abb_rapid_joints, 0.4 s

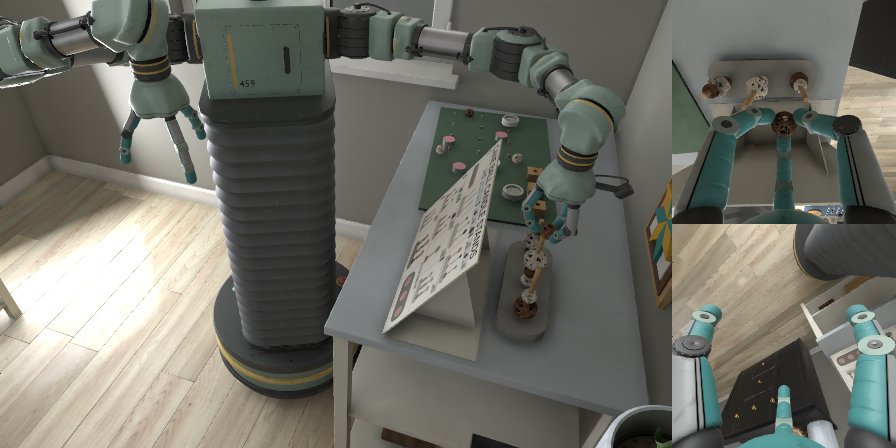R joints 105 37 -78 111 -119 133 119, 424 -157 371, 0 0 -100, 0 100 0, 142, tips 0 -82 147, 71 41 147, -71 41 147. L joints 96 59 -94 63 -125 113 -30, 535 529 234, 0 -1 -100, 100 6 0, 25, tips 0 21 146, 18 -10 146, -18 -11 146. Torso joints 397. Base. Camera 1217 69 857, -76 6 -65, 9 100 0
T_ROB_R: MoveAbsJ [105.1,37.1,-77.6,111.4,-119.3,132.7,119.4], vmax, fine, tool0;
T_ROB_R: g_MoveTo 142.1;
T_ROB_R: Set_thumb [0.0,-81.8,146.7];
T_ROB_R: Set_index [70.7,40.8,146.7];
T_ROB_R: Set_middle [-70.7,40.8,146.7];
T_ROB_L: MoveAbsJ [95.9,59.4,-93.8,62.9,-124.6,112.9,-30.5], vmax, fine, tool0;
T_ROB_L: g_MoveTo 25.5;
T_ROB_L: Set_thumb [0.0,20.5,145.7];
T_ROB_L: Set_index [17.6,-10.3,146.2];
T_ROB_L: Set_middle [-18.4,-10.8,145.7];
Set_torso [396.6];
Set_base [0.0,0.0,0.0];

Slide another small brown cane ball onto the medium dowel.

T_ROB_R: MoveAbsJ [105.1,37.0,-77.5,111.6,-119.2,132.8,119.7], vmax, fine, tool0;
T_ROB_L: MoveAbsJ [93.1,52.4,-93.1,53.1,-123.5,110.0,-31.1], vmax, fine, tool0;
T_ROB_L: g_MoveTo 10.9;
T_ROB_L: Set_thumb [0.0,11.5,141.6];
T_ROB_L: Set_index [4.7,-2.8,139.8];
T_ROB_L: Set_middle [-5.8,-4.2,139.5];
